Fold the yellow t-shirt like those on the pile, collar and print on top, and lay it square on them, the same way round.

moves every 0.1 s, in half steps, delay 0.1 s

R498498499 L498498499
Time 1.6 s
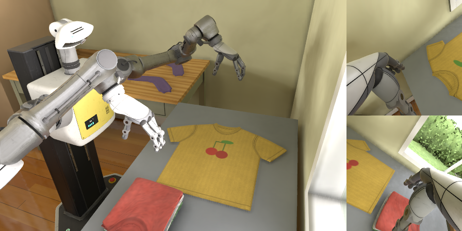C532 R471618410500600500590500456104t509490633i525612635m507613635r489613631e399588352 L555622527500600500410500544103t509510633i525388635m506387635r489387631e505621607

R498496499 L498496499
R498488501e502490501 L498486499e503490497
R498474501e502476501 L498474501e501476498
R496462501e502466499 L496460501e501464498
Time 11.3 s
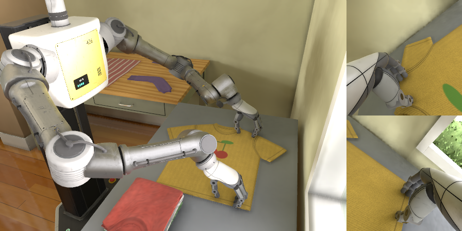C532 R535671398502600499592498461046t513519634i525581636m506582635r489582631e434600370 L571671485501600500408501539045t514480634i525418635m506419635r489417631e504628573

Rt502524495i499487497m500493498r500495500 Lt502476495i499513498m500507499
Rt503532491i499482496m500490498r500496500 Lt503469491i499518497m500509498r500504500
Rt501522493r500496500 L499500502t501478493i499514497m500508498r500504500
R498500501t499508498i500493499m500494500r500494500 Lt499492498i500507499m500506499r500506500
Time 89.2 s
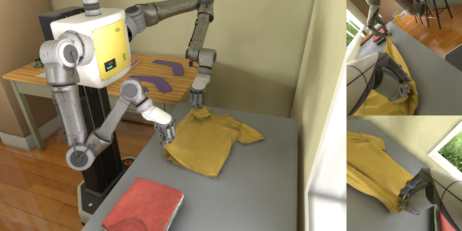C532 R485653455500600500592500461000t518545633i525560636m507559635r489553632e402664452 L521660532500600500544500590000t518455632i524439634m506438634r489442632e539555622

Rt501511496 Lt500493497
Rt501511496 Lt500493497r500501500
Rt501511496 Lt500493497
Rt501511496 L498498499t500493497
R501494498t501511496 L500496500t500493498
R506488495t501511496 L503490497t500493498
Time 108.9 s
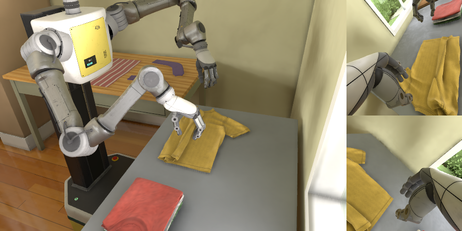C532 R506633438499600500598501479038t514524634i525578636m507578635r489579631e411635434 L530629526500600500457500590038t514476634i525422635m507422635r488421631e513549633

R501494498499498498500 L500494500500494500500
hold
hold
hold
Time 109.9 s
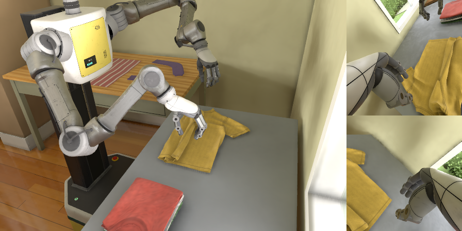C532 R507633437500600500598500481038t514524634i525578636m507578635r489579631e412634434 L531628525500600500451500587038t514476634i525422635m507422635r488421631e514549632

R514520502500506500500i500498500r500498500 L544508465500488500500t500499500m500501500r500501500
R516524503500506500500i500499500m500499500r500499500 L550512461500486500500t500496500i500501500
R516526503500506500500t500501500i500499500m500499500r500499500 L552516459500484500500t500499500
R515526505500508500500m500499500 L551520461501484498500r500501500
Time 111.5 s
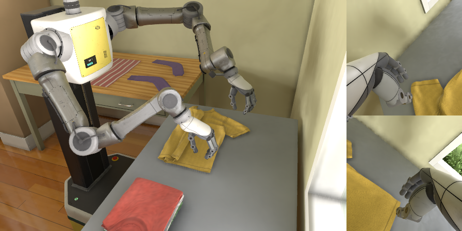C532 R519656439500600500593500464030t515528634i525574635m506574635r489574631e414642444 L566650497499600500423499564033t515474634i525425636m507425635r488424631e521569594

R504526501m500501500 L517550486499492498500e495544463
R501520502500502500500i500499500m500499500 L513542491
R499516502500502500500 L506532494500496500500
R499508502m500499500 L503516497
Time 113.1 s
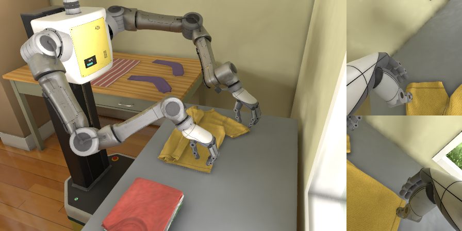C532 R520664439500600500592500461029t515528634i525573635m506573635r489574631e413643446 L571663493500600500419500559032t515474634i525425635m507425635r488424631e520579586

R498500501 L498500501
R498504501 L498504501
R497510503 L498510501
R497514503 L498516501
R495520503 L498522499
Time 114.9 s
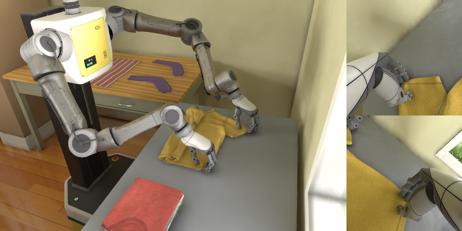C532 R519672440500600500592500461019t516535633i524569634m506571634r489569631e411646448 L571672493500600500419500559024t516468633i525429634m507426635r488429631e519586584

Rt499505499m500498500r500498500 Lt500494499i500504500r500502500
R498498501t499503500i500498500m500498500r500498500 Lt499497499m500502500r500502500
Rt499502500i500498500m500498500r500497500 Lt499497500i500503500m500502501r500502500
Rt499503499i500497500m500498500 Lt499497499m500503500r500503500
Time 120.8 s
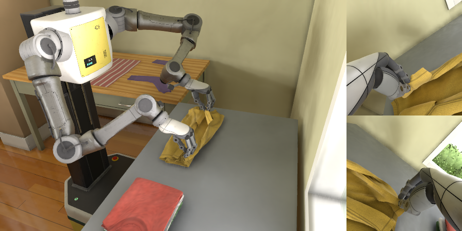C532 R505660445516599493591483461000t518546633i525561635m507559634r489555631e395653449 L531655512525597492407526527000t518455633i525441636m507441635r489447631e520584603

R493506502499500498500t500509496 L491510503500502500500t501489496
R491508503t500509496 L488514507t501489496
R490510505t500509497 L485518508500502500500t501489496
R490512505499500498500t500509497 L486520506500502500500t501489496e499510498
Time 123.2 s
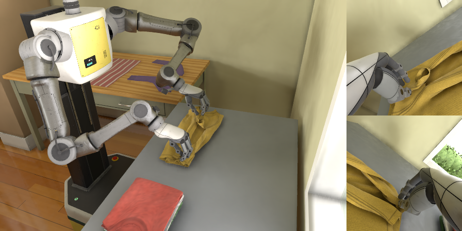C532 R501665446519598492590480461000t518546633i525561635m507559634r489555631e388656450 L523662516525597492408526529012t516464634i525436635m507435635r489435631e519590605

Rt500509497 L491494503t499505500i500495500m500495500r500495500
Rt500509497 L491494503t499507500i500493500m500493500r500493500
Rt500509497 Lt499509500i500491500m500491500r500491500
Rt500509496 L497496503500502500500i500493500
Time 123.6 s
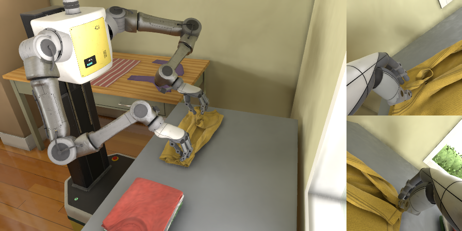C532 R501665446519598492590480461000t518546633i525561635m507559634r489555631e388656450 L522661516525597492408526530022t515468634i525430635m507430635r489430631e519590605

Rt500509496 L499494502
Rt500509497 L498488501501504502500t500501500i500499500r500500501
Rt500509497 L496484501503506505500t500501500i500499500m500499500r500499500
Rt500509497 L496480501503508505500t500501500m500499500e505472506
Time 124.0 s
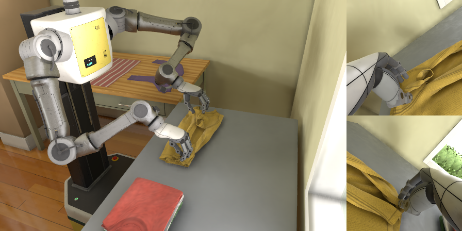C532 R501665446519598492590480461000t518546633i525560635m507559634r489555631e388656450 L522660517524597492408525531034t514475634i525424635m507424635r489423631e519589606

Rt500509496 L498476501502508507500t500501500m500499500
Rt500509496 L499470502502510507500t500501500i500499500m500499500r500499500
Rt500509497 L499468502504514507500t500501500
Rt500509497 L499468502504516507500
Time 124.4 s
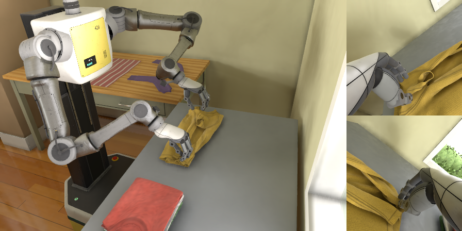C532 R501666446519598492590480461000t518546632i525560635m507559634r489555631e388656450 L521655517518598492410520538037t514476634i525423635m507423635r488422631e520583608

Rt500509497 L499468502502516507500
Rt500509497 L499468502502516507500
Rt500509497 L500468500502518507500e499458516
Rt500509496e502500501 L501470498502520507500
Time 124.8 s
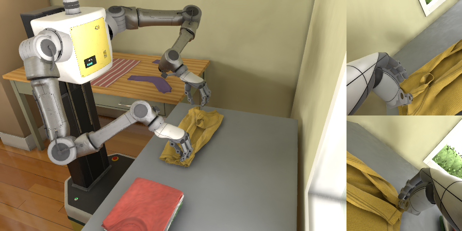C532 R501665446519598492590480461000t518546633i525561635m507559634r489555631e388656450 L521648517513599493414514549037t514476634i525422635m507422635r488422631e520576613

Rt500509496 L501472496501520504500
Rt500509497 L501474496503522505500
Rt500509497 L504468493503522505500
Rt500509497 L505470491503524505500
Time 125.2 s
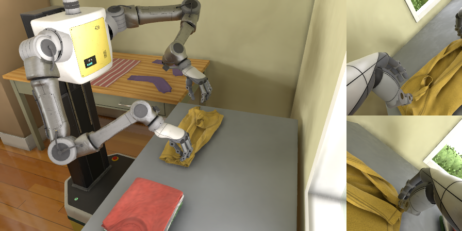C532 R501665446519598492590480461000t518546633i525561635m507559634r489555631e388656450 L522644516508599493421511560037t514476634i525422635m507422635r488422631e520568617

Rt500509496 L507472490501524502500
Rt500509496 L508472488503524503500e498460501
Rt500509497 L508472486503526503500e497458497
Rt500509497 L509472484503528503500e497460497
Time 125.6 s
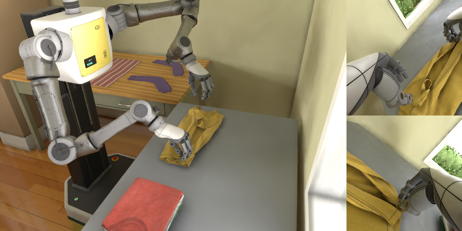C532 R501665446519598492590480461000t518546633i525561635m507559634r489555631e388656450 L523638514505600494432507573037t514476634i525422635m507422635r488422631e519561619

Rt500509497 L511476485503528503500e497464491
Rt500509496 L512476481503528503500
Rt500509496 L513476479504530501500
Rt500509497 L511476478502530501500
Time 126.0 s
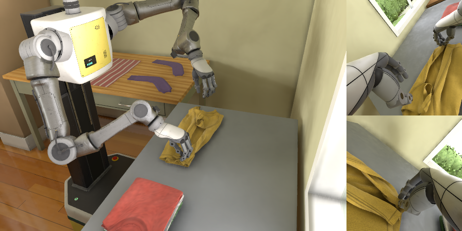C532 R501665446519598492590480461000t518546633i525561635m507559634r489555631e388656450 L526633510501600497451503587037t514476634i525422635m507422635r488422631e518552617

Rt500509497 L511474476502532501500
Rt500509497 L513476477502532501500
Rt500509496 L515476477502532501500
Rt500509496 L513480477502530501500e484430441
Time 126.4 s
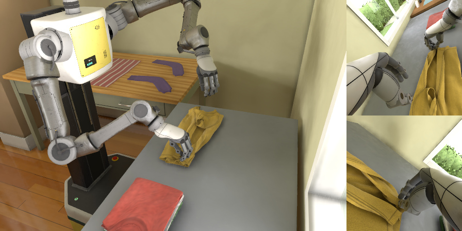C532 R501665446519598492590480461000t518546633i525561635m507559634r489555631e388656450 L529628505500600498472501596037t514476634i525422635m507422635r488422631e517543612

Rt500509497 L512482481502524499500e483434438
Rt500509497 L509486484502520499500e484448443
Rt500509497 L505490489502516499500e488468457
Rt500509496 L502492492500510500500e492482470
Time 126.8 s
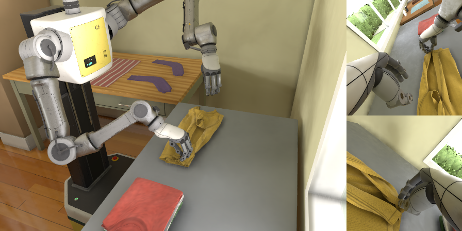C532 R501665446519598492590480461000t518546633i525561635m507559634r489555631e388656450 L531625501500600500489500599037t514476634i525422635m507422635r488422631e514530601

Rt500509496 L501494496500506500500
Rt500509497
Rt500509497
Rt500509497
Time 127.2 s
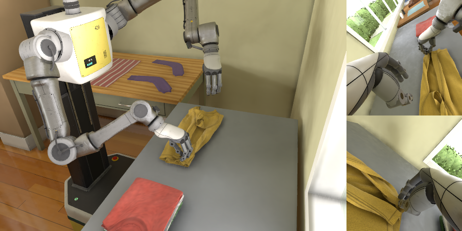C532 R501665446519598492590480461000t518546633i525561635m507559634r489555631e388656450 L532625500500600500493500600037t514476634i525422635m507422635r488422631e513528598

Rt500509497
Rt500509497
Rt500509496
Rt500509496
Rt500509497
Rt500509497 L496500501
Rt500509497
Rt500509496
Rt500509496
Rt500509497
R498498501t500509497
R495496503t500509497
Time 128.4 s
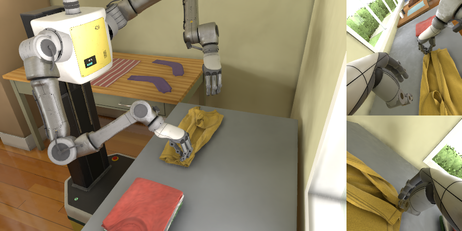C532 R501665446519598492590480461000t518546633i525560635m507559634r489555631e388656450 L532625500500600500493500600037t514476634i525422635m507422635r488422631e513528598

R489494503t500509496
R482490505t500509496
R474490509t500509497
R469490512t500509497
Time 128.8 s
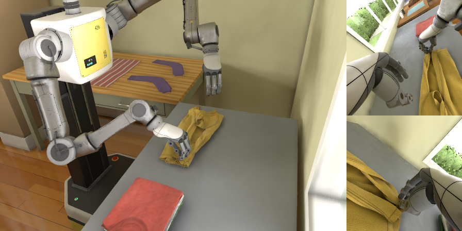C532 R499665447519598492590480461000t518546633i525561635m507559634r489555631e387656450 L532625500500600500493500600037t514476634i525422635m507422635r488422631e513528598

R465494510t500509497
R465498510t500509497
R467500511t500509497
R472502510t500509496
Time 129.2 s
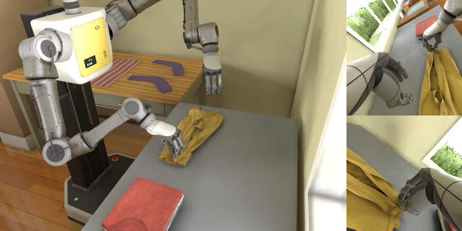C532 R493663449519598492590479461000t518546633i525561635m507559634r489555631e382658451 L532625500500600500493500600037t514476634i525422635m507422635r488422631e513528598

R481502507t500509496i499491497
R489502503t500509497
R495500503t500509497
R498498501t500509497
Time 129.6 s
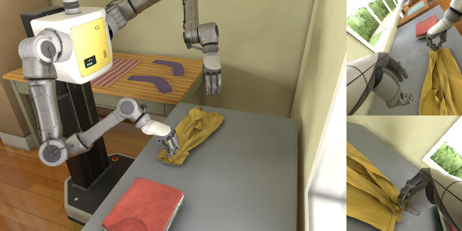C532 R489664450519598492590479461000t518546633i525560635m507559634r489555631e378658452 L532625500500600500493500600037t514476634i525422635m507422635r488422631e513528598

Rt500509496
Rt500509496
Rt500509497
Rt500509497
R500496500500498500500t500509497 L493500502500502500500t500499500r500501500
R502494499t500509496 L487502500500504500500t500497500i500501500m500501500
R507492498500496500500t500509496 L480504498500508500500t500499500i499500500m499500500
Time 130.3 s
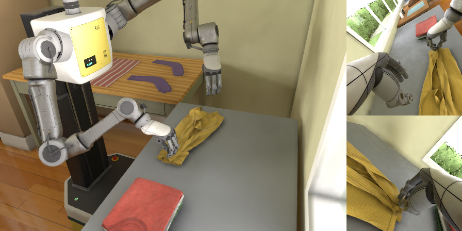C532 R489664450519598492590480461000t518546633i525560635m507559634r489555631e378658452 L532625500500600500493500600037t514476634i525422635m507422635r488422631e513528598

R512490495499494502500t500509496 L468508495500512500500t500497500i500503500m500504500r500503500
R516488494501490502500t500509497 L456514493500514500500i500501500m500501500r500505500
R521484492501488502500t500510497 L449516489500518500500t500501500i501500500r500501500
R524484490501488502500t500510497 L445518488500520500500t500498500i500502500m500502500r500502500
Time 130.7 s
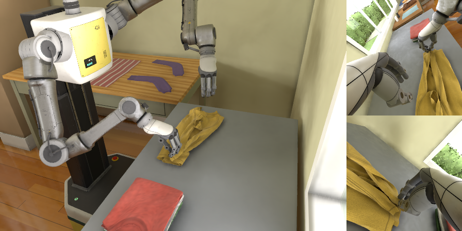C532 R491663449518598493591480465000t518546633i525560635m507559634r489555631e381657449 L527626499500600500500500600033t515474634i525424635m506424635r489424631e513529597

R524486489501488504500t500509496 L444520485498520499500t501496500i500505500m500505500r500504500e505514476
R526486489501488504500t500509496m499497499 L444524485498520499500m500505500e504514472
R526486489501488502500t500509496 L447524482500518500500t501496500i500505500m500505500r500505500e504516466
R526490489501488502500t500510497 L449526481500516500500t501497500i500505500m500505500r500505500
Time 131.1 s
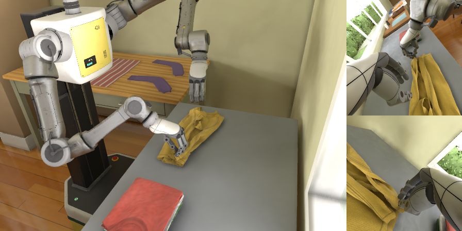C532 R497660447516599496595484474000t518546633i525560635m507559634r489555631e386652444 L515631496500600500515500599025t515470634i525428635m506428635r489429631e514531593

R526492489501488504500t500510496 L453526477500516500500t500497500i500505500m500505500r500505500
R528496490501488504500t500510496 L457528477500514500500t500497500i500505500m500505500r500504500
R528496490501488502500t500510496 L459526475500512500500t501497500i500505500m500505500r500503500
R526498489499490502500t500510496 L460528473500512500500t501496500i500505500m500504500r500503500
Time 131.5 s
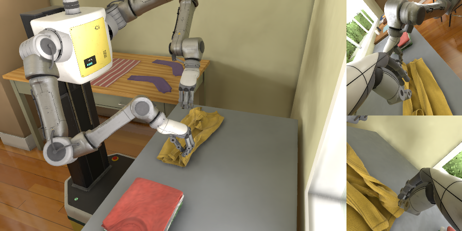C532 R502659444513599498598487482000t518546633i525560635m506558634r489555631e392648439 L506637491500600500527500596016t516467634i525434635m506434635r489435631e514534586

R526498489499490504500t500510496 L461530471498512499500t501496500m500503500
R528498490501490504500t500510496 L461532471498512499500t501496500i500503500m500502500r500502500
R528500490501488502500t500510496 L463532470500510500500t501496500m500502500r500502500
R526500489499488502500t500510496 L466534469500510500500t500498500i500502500r500504500
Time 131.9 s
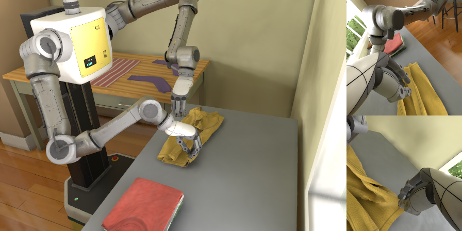C532 R508659442510599499599490489000t518546633i525560635m506558634r489555631e397644436 L498643485500600500535500594007t517462634i525439635m506439635r489438631e515540578

R526500489499490504500t500510496 L466534469498508499500t500501500i500501500e496532453
R528502490501490504500t500510496 L468536469498508499500t500498500i500504500m500503500r500503500e495534455
R528504492501490502500t500510496 L469534470499506502500t501496500i500505500m500505500r500504500e493534454
R523504492499492502500t500510496 L474532469499506502500r500503500e492532458
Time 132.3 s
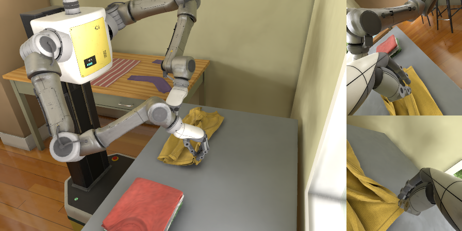C532 R514660439507600500600493497000t518546633i525560635m506558634r489555631e402640434 L492651478501600500541499591003t517460634i525441636m506440635r489442631e514546569

R519502493499494502500t500510496 L478526475498504499500t501496501m500503500e492528464
R514502496499494502500t500510496 L484520483t500499500i499502500m500501500e495522475
R509500498t500510496 L490510491t500495498i499504498m500502499e498522485
Rt500510496 L495504496t501492497i499506498m500503499e501516496
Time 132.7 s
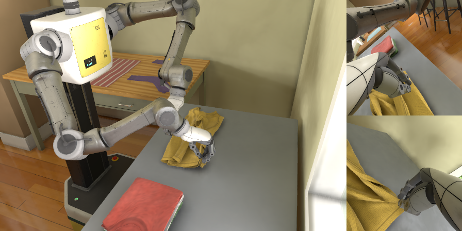C532 R518661437506600501600494502000t518546633i525560635m506558634r489555631e406637433 L488656473500600500543500590000t517457635i525444636m506445635r489445631e512551562

R499500502t500510496 L496502501500502500500t501486495i498508497m500504498e502514501
R499498502t500510496 Lt500496499i499503499m500501500e501508498
Rt500510496 Lt500497499i499503499
Rt500510496 Lt500497499
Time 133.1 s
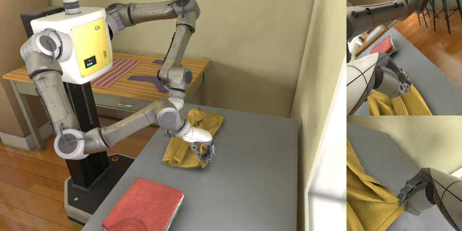C532 R519661437505600501600495503000t518546633i525560635m506558634r489555631e407637433 L487657471500600500544500590000t518455634i525445636m507446635r489445631e513554562

Rt500510496
Rt500510496 Li500502499
Rt500510496 Lt501497499
R499496502t500510496 L498498506
Rt500510496
Rt500510496 L496498505t500496499i499503499
Rt500510496 Lt500496499
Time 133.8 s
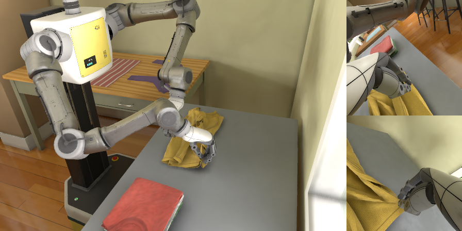C532 R519661437505600501600495503000t518546633i525560635m506558634r489555631e407636433 L488657471500600500544500590000t518455634i526445636m507446635r489445631e513554562

Rt500510496 Lt500496499
Rt500510496
Rt500510496 L497500503
Rt500510496 L498502501499500498500
Rt500510496 L497508495497500495500
Rt500510496 L499514489496500493500
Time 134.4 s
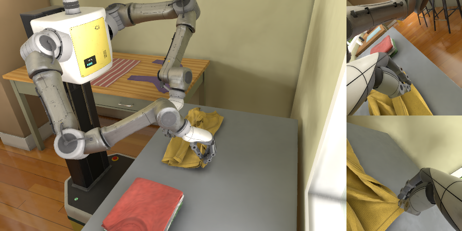C532 R519661437505600501600495503000t518546633i525560635m506558634r489555631e407636433 L488658471500600500544500590000t518455634i525445636m507446635r489445631e513554562

Rt500510496 L500520487496498493500
Rt500510496 L502522486494498492500
Rt500510496 L501526490496500493500
Rt500510496 L500528494
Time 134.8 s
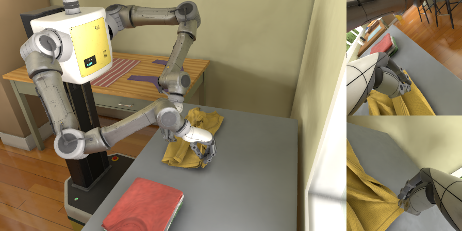C532 R519661437505600501600495503000t518546633i525560635m506558634r489555631e407636433 L488661468506600498544500590000t518455634i525445636m507446635r489445631e514563564

Rt500510496 L498530499499500498500
Rt500510496 L498530501
Rt500510496 L499528504
Rt500510496 L499522502i499504499m500502499r500502500
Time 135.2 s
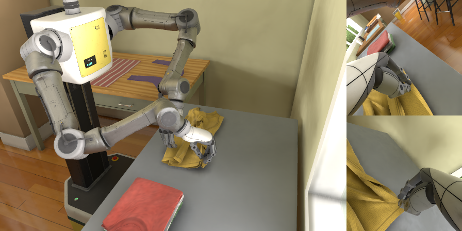C532 R519661437505600501600495503000t518546633i525560635m506558634r489555631e407636433 L488669467508600497544500590000t518455634i525445636m507446635r489445631e514571563

Rt500510496 L497516503t501492498i498508498m500503499r500504500
Rt500510496 Lt501487495i497510496m500504498
Rt500510496 L499502504t501486495i498510496m499504498
Rt500510496 Lt501485494m499504498
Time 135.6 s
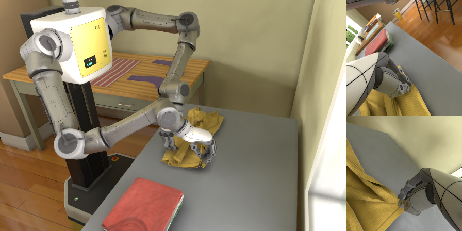C532 R519661437505600501600495503000t518546633i525560635m506558634r489555631e407636433 L488671467508600496544500590000t518455634i524447635m507447635r489448631e514575563

Rt500510496 Lt501485495i498508497
Rt500510496 Lt501485495
Rt500510496 Lt501485495
R501498502t500510496 Lt501485495
R503498503t500510496 Lt501485494i498509496
R508498500499502502500t500510496 Lt501486494
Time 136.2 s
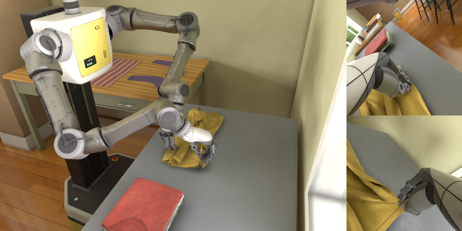C532 R519661437505600501600495503000t518546633i525560635m506558634r489555631e407636433 L488671467508600496544500590000t518455635i525447635m506448635r489449631e514575564

R515498498499504504500t500510496 Lt501485494
R521498498499504504500t500510496 Lt501485495m500504499
R526498497499506504500t500510496 Lt502485495
R528500496499506504500t500510496 Lt502485495
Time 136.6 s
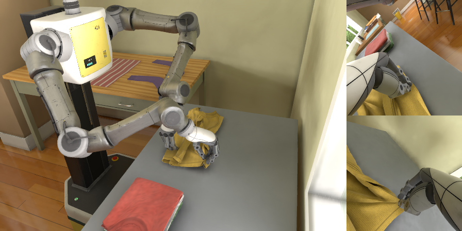C532 R521661436504600500600496502000t518546633i525560635m506558634r489555631e411635434 L488671467508600496544500590000t518455634i525448635m506448635r489449631e514575563

R530498497499506504500t500510496 Lt502484494
R528500498501508504500t500510496 Lt502484494
R528500498501508504500t500510496 Lt502484494
R528500498499508504500t500510496 Lt502484494m500503498
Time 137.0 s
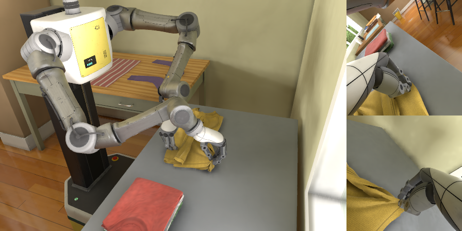C532 R528662435500600500600500496000t518546633i525560635m506558634r489555631e417632436 L488671467508600496544500590000t518455635i525448635m506449635r489449631e514575564

R530500499499506504500t500510496 Lt502484494
R530502499499508504500t500510496 Lt502484494
R530504499499508502500t500510496 Lt502484494
R527502500499508502500t500510496 Lt502484495
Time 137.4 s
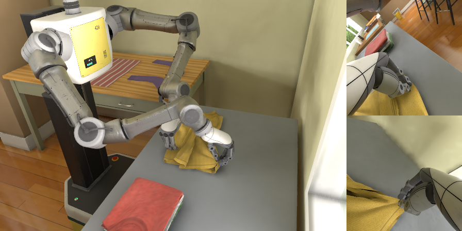C532 R534663434496600501600504491000t518546633i525560635m506558634r489555631e425629438 L488671467508600496544500590000t518455634i525448635m506449635r489449631e514575564

R523502501499506502500t500510496 Lt502484495
R516500501t500510496 Lt502484494
R508500502500502500500t500510496 Lt502484494i497509496
R503498503t500510496 Lt502484494
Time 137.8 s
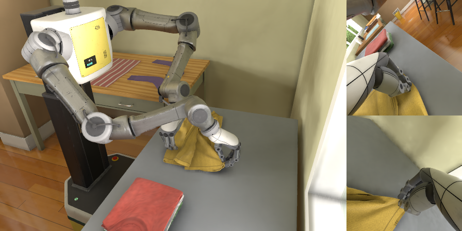C532 R539663433495600501599505487000t518546633i525560635m506558634r489555631e430626441 L488671467508600496544500590000t518455635i525448635m506449635r489449631e514575564

Rt500510496 Lt502484494
Rt500510496 Lt502484494
Rt500510496 Lt502484494
Rt500510496 Lt502484494
Rt500510496 Lt502484494
Rt500510496 L499498502t502484494
R498496501t500510496 L499494502t502484494
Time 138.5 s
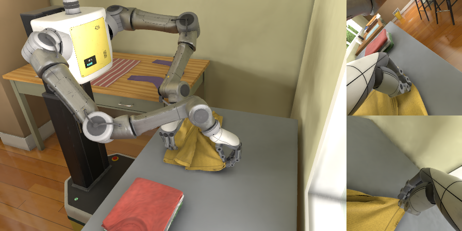C532 R540664434495600501599505486000t518546633i525560635m506558634r489555631e430626441 L488671467508600496544500590000t518455635i525448635m506449635r489449631e514575564

R498492501t500510496 L499486504501500502500t502484494
R498488501500502500500t500510496 L499474504501500504500t502484494e495452482
R496484501499502498500t500510496e508498502 L500460506502498507500t501488496i498506498m500501499r500498500e492432479
R493480502499502498500t500510496e500496494 L502450509503496509500t501493498i499502499m500499500e491426483
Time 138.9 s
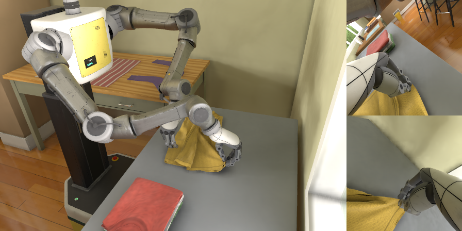C532 R540663433495600501599505486000t518546633i525560635m506558634r489555631e430626441 L489669467506600497544500590000t517455635i525448635m506449635r489449631e514570562

R489474503499504498500t500510496 L503448511504496507500t500501499i500494501m500493500r500493500e489426486
R487470502499504498500t500510496 L502448513505496506500t500499499i500498500m500497500r500497500e490430493
R485468502499504496500t500510496 L501452517503496503500t500502500i501494501m500495501r500495500e494444505
R484466504501506496500t500510496 L504456520501494502500t500499500i500497500m500498501r500498500e501462517
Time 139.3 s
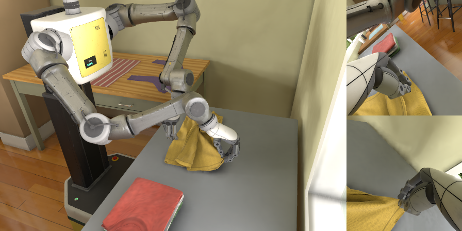C532 R538658433497600500599503484000t518546633i525560635m506558634r489555631e428626439 L490659469501600499541500591000t517457635i525446635m506444635r489444631e512556561

R482466505501506498500t500510496 L509460526500490500500t500502500i500494500m500495500r500495500e508478530
R481466507499506498500t500510496 L514462529500488500500t500499500i500497500m500499500r500499500
R477468508499506496500t500510496 L517464532500488500500t500502500i500495500m500497500r500497500
R472468508499508496500t500510496 L519464535500488500500t500500499i500498500m500500501r500501500
